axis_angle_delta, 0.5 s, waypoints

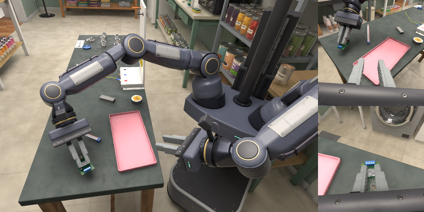R 674 -292 59, 22 71 -67, 95 -32 -3, 13. L 537 -98 162, 5 -91 -41, -100 -3 -4, 26. Camera 854 73 584, -66 -41 -63, -57 82 7

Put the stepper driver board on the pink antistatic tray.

right position: -3.9 0.3 -1.4; rotation: 0.10 -0.09 0.99 19.0; gripper: 0.0
left position: 3.0 -5.2 -3.5; rotation: 0.97 0.23 0.06 3.2
